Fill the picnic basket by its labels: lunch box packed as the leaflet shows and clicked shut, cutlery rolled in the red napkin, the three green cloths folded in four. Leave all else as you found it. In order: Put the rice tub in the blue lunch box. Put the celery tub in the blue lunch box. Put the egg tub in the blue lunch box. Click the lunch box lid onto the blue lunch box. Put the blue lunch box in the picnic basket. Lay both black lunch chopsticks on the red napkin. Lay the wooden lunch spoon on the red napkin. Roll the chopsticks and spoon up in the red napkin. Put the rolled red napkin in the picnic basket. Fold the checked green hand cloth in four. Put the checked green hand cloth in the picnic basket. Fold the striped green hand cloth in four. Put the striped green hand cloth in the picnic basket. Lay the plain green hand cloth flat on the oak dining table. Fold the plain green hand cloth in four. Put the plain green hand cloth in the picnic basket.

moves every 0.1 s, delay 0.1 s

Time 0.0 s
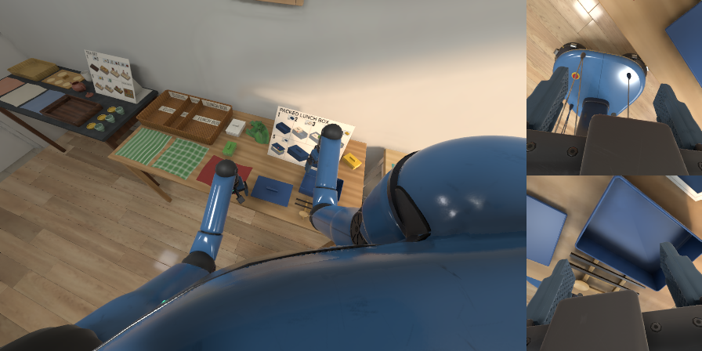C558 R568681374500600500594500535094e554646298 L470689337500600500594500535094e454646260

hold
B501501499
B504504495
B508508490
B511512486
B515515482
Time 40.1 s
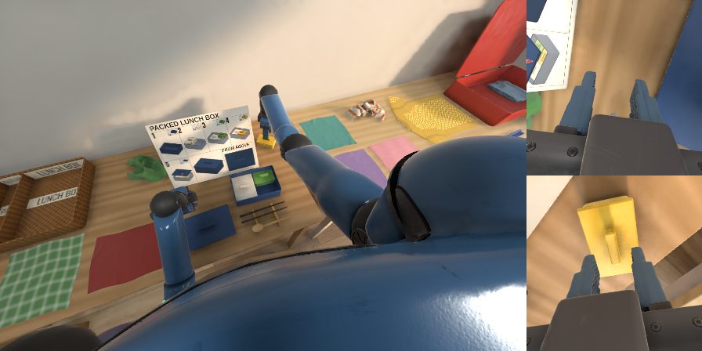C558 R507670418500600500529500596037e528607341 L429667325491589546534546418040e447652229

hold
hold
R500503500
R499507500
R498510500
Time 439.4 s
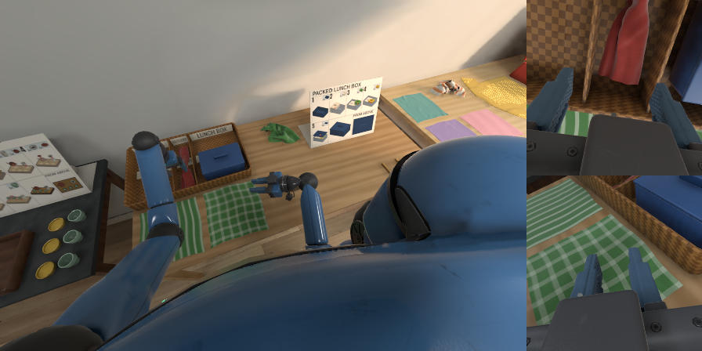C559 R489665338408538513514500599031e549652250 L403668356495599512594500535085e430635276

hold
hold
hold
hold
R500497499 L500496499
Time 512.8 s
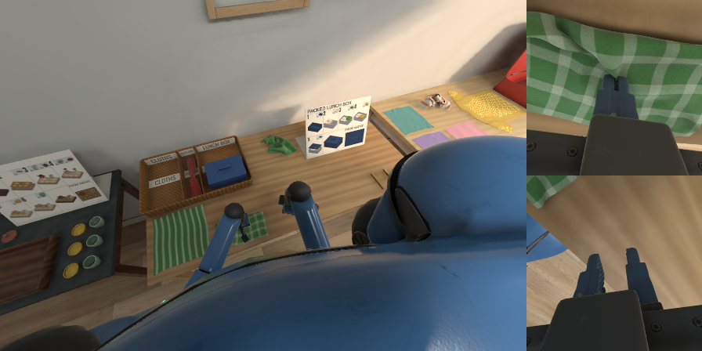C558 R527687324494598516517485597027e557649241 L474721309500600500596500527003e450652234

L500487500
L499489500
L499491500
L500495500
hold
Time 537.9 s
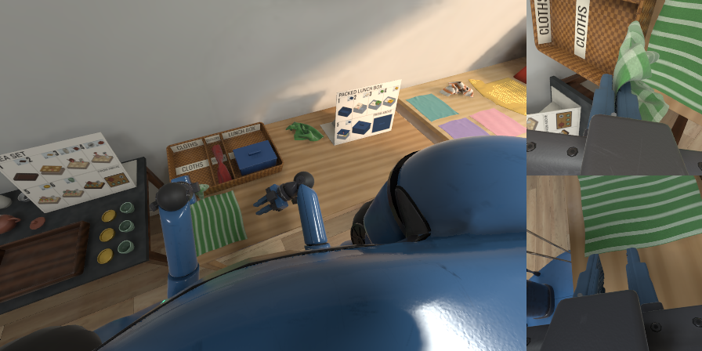C558 R495676316424561475469500595027e550652252 L431653331480582554529558424007e447652235

R500491491499494502494
R500493493499495502500
R500495494499496501500
R500497496
hold
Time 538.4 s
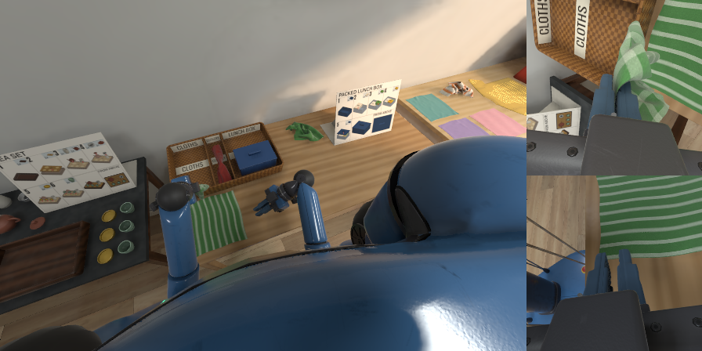C558 R495672312425558467459500591012e550652253 L431653331480582554529558424007e447652235

hold
hold
L494501516501500501500
L488501532503500501500
L486502537503500501500
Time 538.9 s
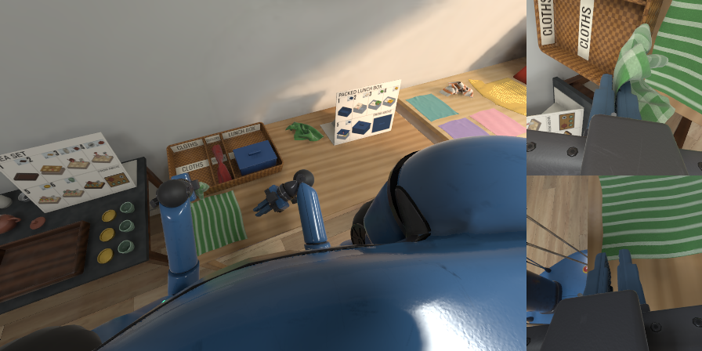C558 R495672311426558466459500591012e550652254 L429653338479580556528559425007e446652240

L486502537503500501500
L486501537504500501500
L486501536504500501500
L486501536503500502500
R500499500 L486501536503499502500
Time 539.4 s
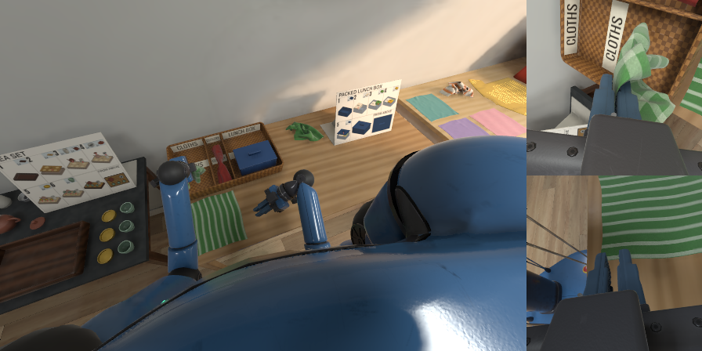C558 R495672311426558466459500591012e550652253 L422654356478577560527564428007e444649251

L486502537504499501500
L486502537504500501500
L486502536503500501500
L486502535503500501500
L486504534503500501500
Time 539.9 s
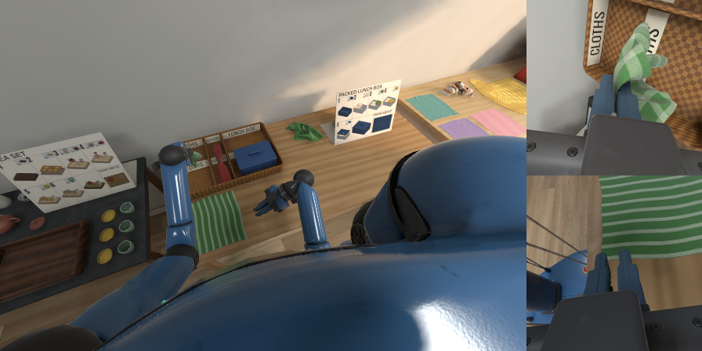C558 R495671311426558466459500591012e550652253 L414655377476573564526568432007e441644265

L487506534503500501500
L488507533503500501500
L488507532503500501500
L487507532503500501500
L487508532502500501500
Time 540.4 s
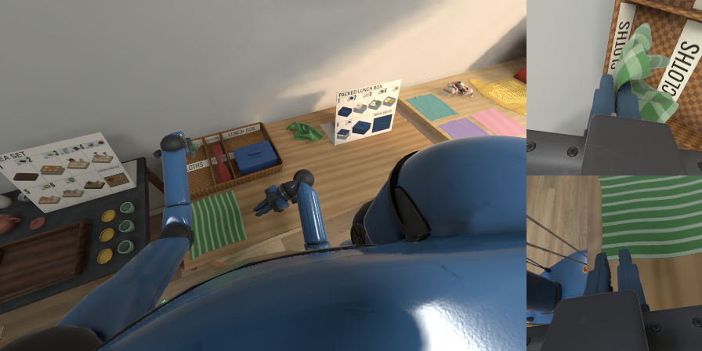C558 R495671311426558466459500591012e550652253 L406660397474569568525572436007e437634281

L488509530502500501500
L490510526502500501500
L493512520
L495513514501500500500
L496515510
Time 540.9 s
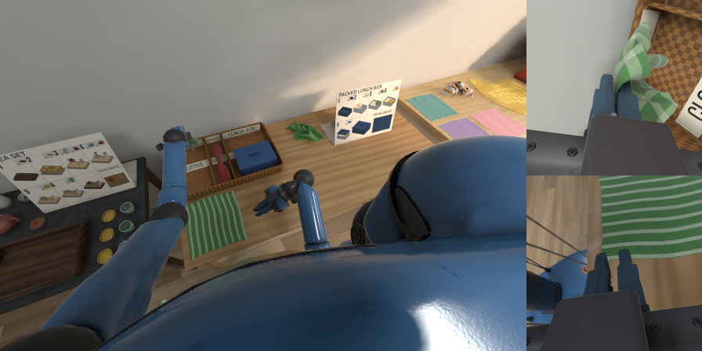C558 R495671311426558466459500591012e550652253 L401665410473567569524574437007e434625290

L497516507
L498516505
L499514504
L500513501
L501511498
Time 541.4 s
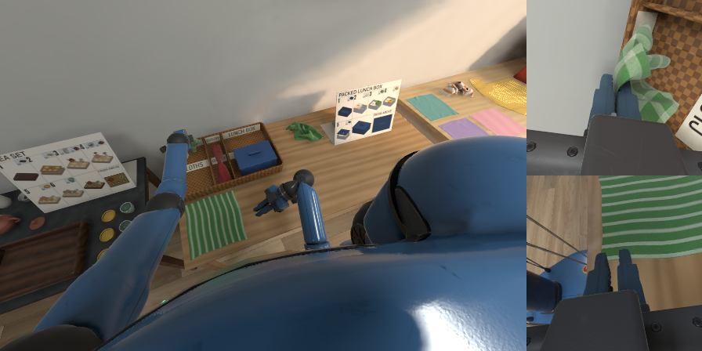C558 R495671311426558466459500591012e550652253 L400674413473567569524574438007e432619296

L502510495
L503510492
L503509490
L504509489
L505509488
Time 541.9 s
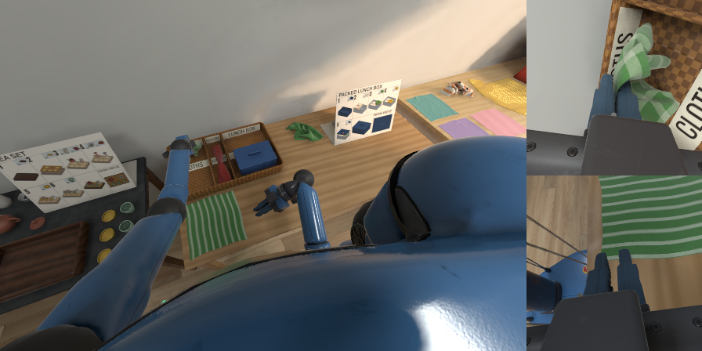C558 R495671311426558466459500591012e550652253 L401679410473567569524574438007e433622293

L506509486
L506509486
L505509487
L504509487
L505511487
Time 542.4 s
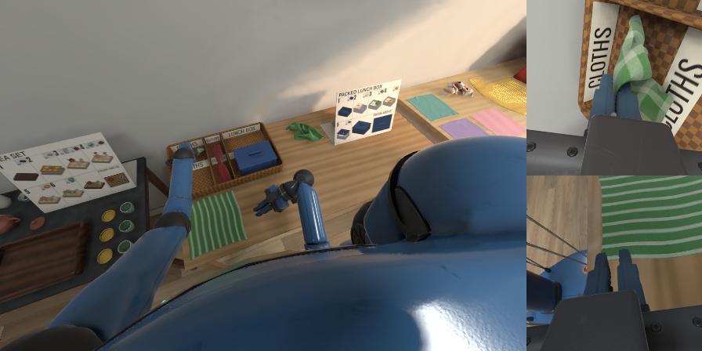C558 R495671311426558466459500591012e550652253 L404685402473567569524574438007e436632284

L505512487499500500500
L504511488
L504510489
L504510489499500500500
L504510490
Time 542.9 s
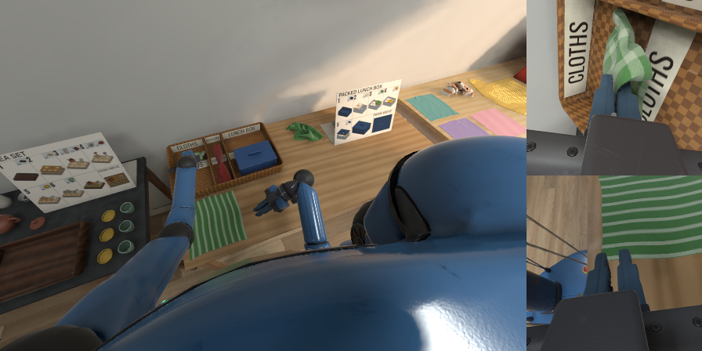C558 R495671311426558466459500591012e550652253 L407691395474568568524573436007e438636278

L504510491499500499500
L503509491499500499500
L503508492498500499500
L503509492
L503508493499500500500
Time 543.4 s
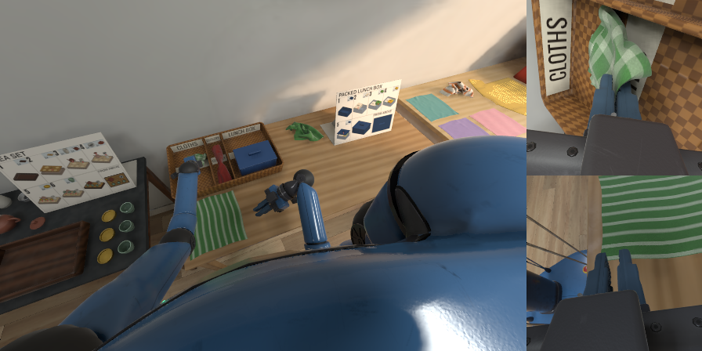C558 R495671311426558466459500591012e550652253 L409697390475570567525571435007e438639274

L502505496
hold
hold
hold
L500501498
L501502496
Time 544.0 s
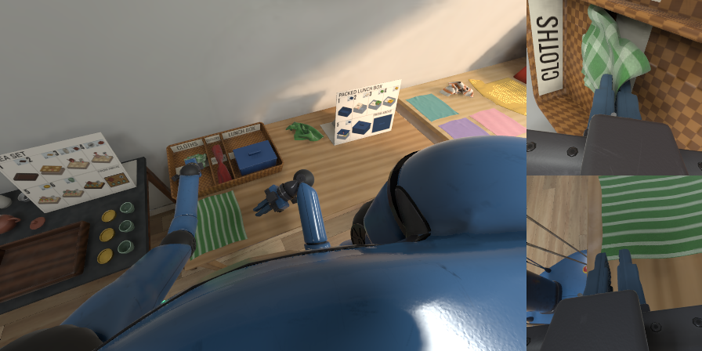C558 R495671311426558466459500591012e550652253 L409698389474570566525571434007e439639273

L501503496
L502503496500500500510
L501502497
L501501498500500500509
hold
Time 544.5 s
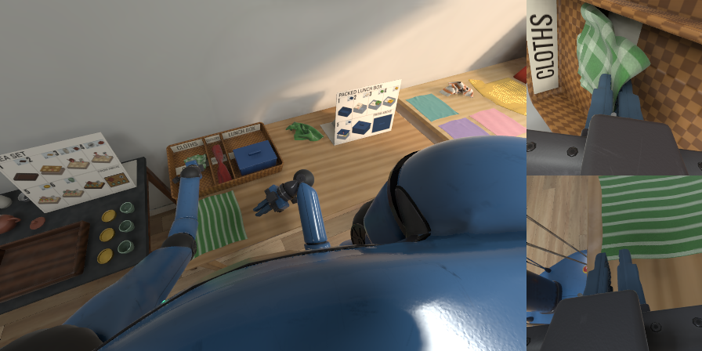C558 R495671311426558466459500591012e550652253 L410700387474570566525571434016e439640272

L501500499500500500507
L501499498
L501498497
L502497494499500499500
L503497491497500499500
